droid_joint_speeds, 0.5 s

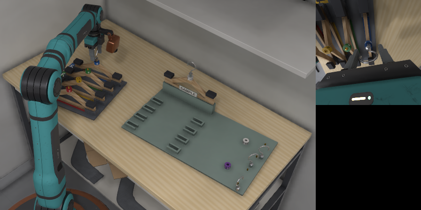R joints -16 6 94 0 80 101, 692 183 150, 0 0 -100, 100 10 0, 56. Camera -612 -798 1376, 65 32 -69, 46 -89 3

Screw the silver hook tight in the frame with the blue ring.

[0.00, 0.00, 0.01, -0.01, 0.00, 1.93, 0.49]
